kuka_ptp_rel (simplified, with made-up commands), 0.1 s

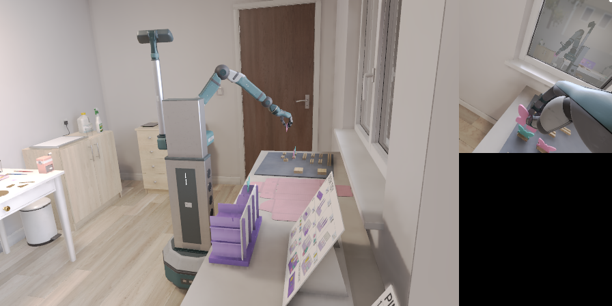R joints 66 30 102 2 29, 347 -574 217, 35 -6 -94, 2 -100 8, 0, tips 15 40 124, 22 53 125, 4 53 125. Torso joints 649. Base. Camera -1871 -804 669, 92 27 -28, 27 -96 -5

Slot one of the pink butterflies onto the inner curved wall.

PTP_REL {A1 -0.05, A2 -0.86, A3 -1.34, A4 2.21, A5 0.03}
GRIP(0.3)
